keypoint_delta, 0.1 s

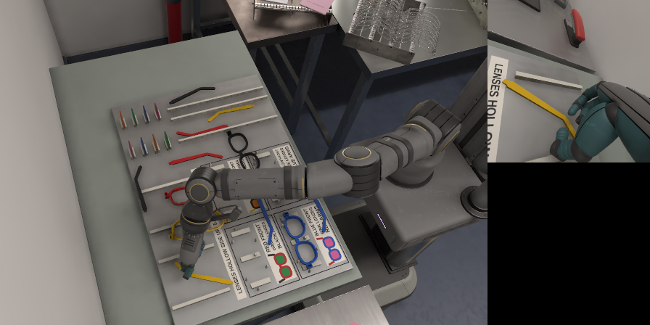R -23 1050 370, 7 100 3, -36 5 -93, 13, tips 14 22 90, 14 58 92, 5 37 62. Base. Camera 1088, 7 85 52, 100 -9 0

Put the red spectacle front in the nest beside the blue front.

R481489553502501491493501506t500500500i500499500m500500500 B500500500
